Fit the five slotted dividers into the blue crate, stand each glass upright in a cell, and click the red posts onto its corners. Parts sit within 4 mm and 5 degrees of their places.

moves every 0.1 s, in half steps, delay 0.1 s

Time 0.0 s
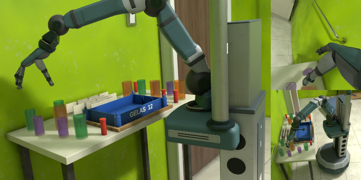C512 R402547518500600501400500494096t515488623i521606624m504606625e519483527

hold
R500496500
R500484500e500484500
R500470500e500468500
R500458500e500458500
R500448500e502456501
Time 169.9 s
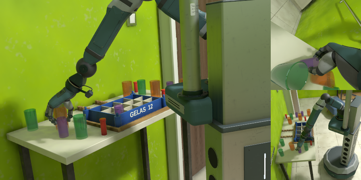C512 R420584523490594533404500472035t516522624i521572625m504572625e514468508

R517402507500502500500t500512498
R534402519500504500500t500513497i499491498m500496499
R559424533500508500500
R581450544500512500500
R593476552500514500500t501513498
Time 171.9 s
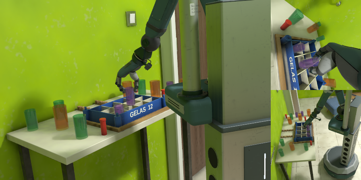C512 R488568560506594534401500517034t515522624i521571625m504572625e556446511

hold
R500500500
hold
hold
R497514499496504500500
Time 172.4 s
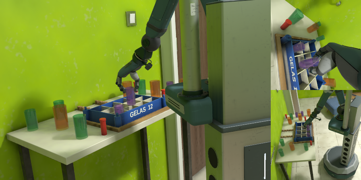C512 R488568560506594534401500517034t515522624i521571625m504572625e556446511

R496530500494506501500
R496548500496504500500
R499558498
R502554499
R500540500
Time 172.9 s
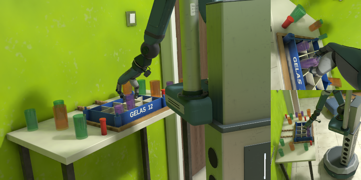C512 R487579559507595530402501520034t515522624i521571625m504572625e545451519

R500522500
hold
hold
hold
Rt501510498i500494499m500497499
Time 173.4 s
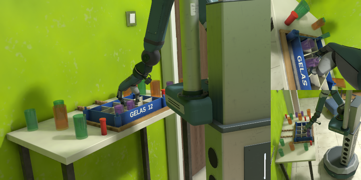C512 R487583559507595531402501520034t515522625i521571625m504572625e543452521

Rt500503500i500498500m500499500
Rt500499500i500501500m500501500
Rt500497500i500503500m500503500
Rt500495500i500505500m500506500
Rt500495500i500506500
Ri500503500m500503500
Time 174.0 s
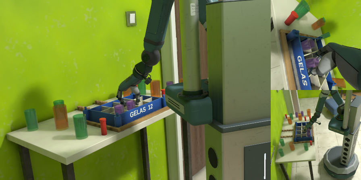C512 R487583559507595531402501520043t515518625i521575625m504576625e543452521

Rt500499500
R500494500
R502464504
R504432512500504500500
R512426532498512501500
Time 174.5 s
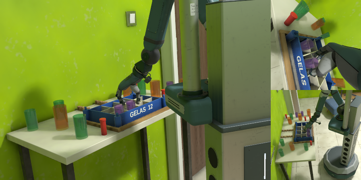C512 R487578560507595531402501520047t515516625i521577625m504578625e549449516

R519440555496520502500t500498500i500503500m501502500
R524466575495528503500
R530488586493532504500
R534498595494534505500m500501500
R537500600494534505500
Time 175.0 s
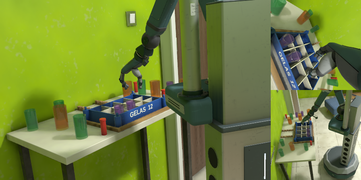C512 R493568577511597524409500542050t515514625i521580625m504580625e555448518

R540500605494534505500
R541500607494534505500
R541500607494534505500
R542500609495532507500
R542502609496530506500
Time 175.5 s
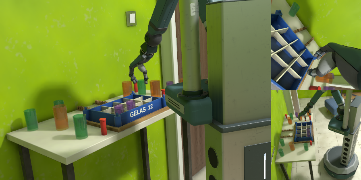C512 R501568601512598514425500566051t515514625i521580625m504580625e553451528

R543502608496530506500
R542502606496530506500
R542500604496528506500
R541500607496528506500
R541502607497526508500
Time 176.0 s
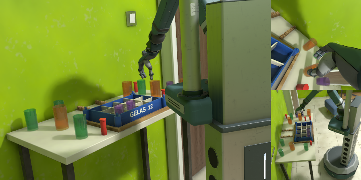C512 R512568631508600505448500585051t515514625i521580625m504580625e553460546

R542502604497526508500
R541502603497524508500
R540502601497524508500
R537506596497522508500
R526526565498514505500
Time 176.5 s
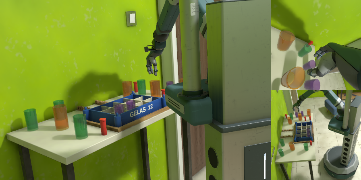C512 R521568659501600500469500595051t515514625i521580625m504580625e555472561

R514544531501506502500
R505532509
hold
R502500499
hold
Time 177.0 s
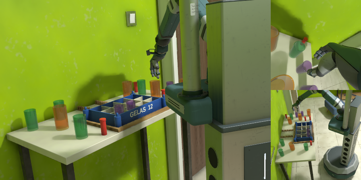C512 R523574665500600500474500596051t515514625i521580625m504580625e555477565

hold
R497524490
R494544483500498500500
R495550487
R498540496
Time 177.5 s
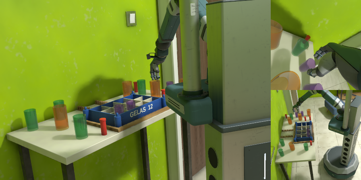C512 R523582663500600500473500596051t515514625i521580625m504580625e554479566

R501524497
R500508500
hold
Rt501505500i500495500m500495500
hold
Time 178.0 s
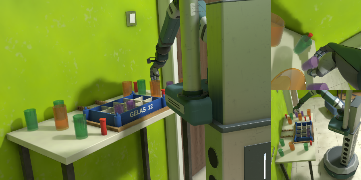C512 R523585663500600500473500596050t515514625i521579625m504579625e554481567

Rt500505500i500495500
Rt500505500i500495500m500495500
Rt500505500i500495500
Rt500505500i500495500m500496500
Rt500500499i500500499m500495501
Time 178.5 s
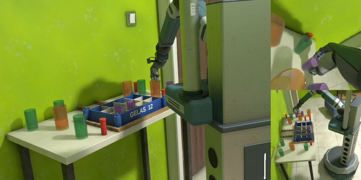C512 R523585663500600500473500596037t515520625i521573626m504571625e554481567

Rt500502499i500499499m500501500
Rt500507498i500496499m500499499
Rt501513498i500492499m500499499
Rt501509499i500494500
Rt501509499i499493499m500497499
Rt501509499
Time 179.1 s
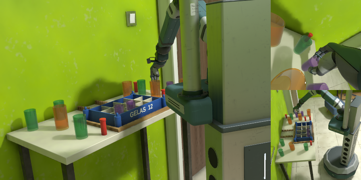C512 R523585663500600500473500596035t515522624i521572626m504572625e554481567

Rt501510498
Ri500493499
R500494500t501511498
R500462500i500492499
R500426500t501511498m500497499
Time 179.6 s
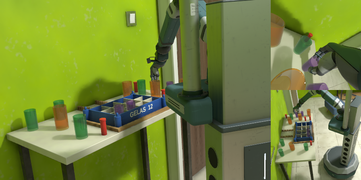C512 R523582663500600500473500596035t515522624i521572626m504571625e554479566

R500400500t501512498i499491498
R500396496t501513497m500496499
R497410472500498500500t501514497i499490498
R492432444500496500500
R487462417500494500500
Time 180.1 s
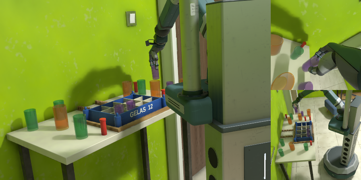C512 R522560659500600500472500596034t515522624i521572626m504571625e556469558

R485488400500492500500
R484500392499490498500
R483500390497490499500
R480500389498490501500
R481500391498488501500
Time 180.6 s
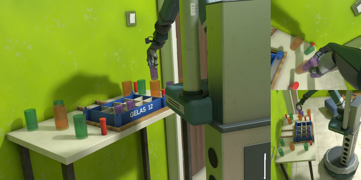C512 R518557629500600501463499593034t515522624i521572626m504571625e559453536

R481500391497488499500
R481500391497486499500
R480500389500486500500
R481502391500484500500
R480516398498484501500
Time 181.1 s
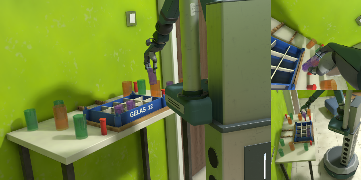C512 R515557600500600501452499587034t515522624i521572626m504571625e563446518

R482534415497486499500
R487552448
R495558480498498501500
R496538496
R497512499
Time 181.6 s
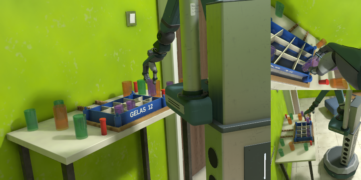C512 R512568588500600500446500584034t515522624i521572626m504571625e561447519

hold
hold
hold
R499506503499504503500
R500512504497508504500
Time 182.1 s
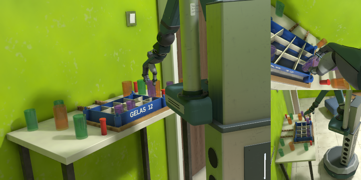C512 R512569588499600500447499585034t515522624i521572626m504571625e560447519

R502520504496510504500
R501526502496508504500
R500542500499504503500
R500554500501502502500
R501550502
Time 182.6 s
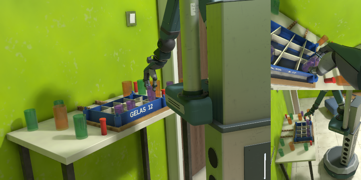C512 R512578588496600498452500588034t515522624i521572626m504571625e556450528

R500538500
R502520499
hold
R500500500
hold
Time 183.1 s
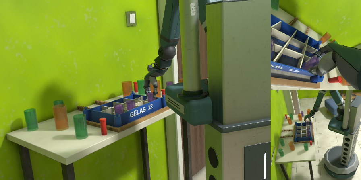C512 R512583588496600498452500588034t515522624i521572626m504571625e553453532

Rt501510498i500493498m501497499
Rt500503500i500498500m500499500
Rt500499500i500501500m500501500
Rt500497500i500503500m500503500
Rt500495500i500505500m500506500
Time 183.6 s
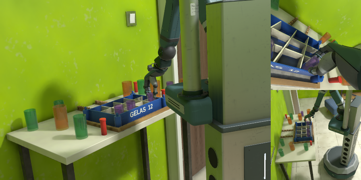C512 R512583588496600498452500588038t515520625i521574626m504572625e553453532

Rt500495500i500505500m500506500
Ri500503500m500503500
Rt500499500m500501500
R500494500
R502464504
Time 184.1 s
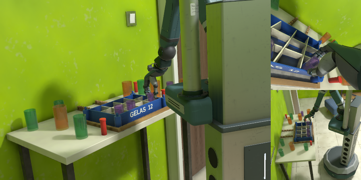C512 R512583588496600498452500588047t515516625i521578626m504577625e553452532

R506432512500502500500
R519426538500508500500
R532440567499514498500t500498500i500502500m500503500
R541466589501516497500
R548488599501516497500m500502500
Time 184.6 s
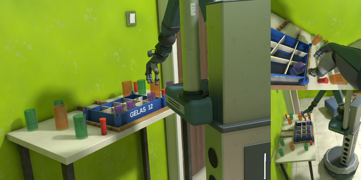C512 R517568601496600498460500592049t515515625i521579626m504579625e560449526

R551500602501516497500
R551502602501516497500
R551500602502516499500
R551500602502514499500
R551502602503512496500
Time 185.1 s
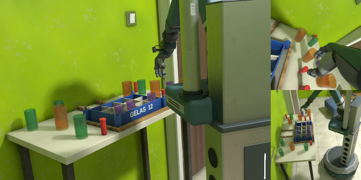C512 R530568628498600499474501597050t515514625i521580626m504580625e561455540

R551502602503510496500
R551500602501510497500
R548504595502510499500
R533526566502506499500
R518544531502502499500
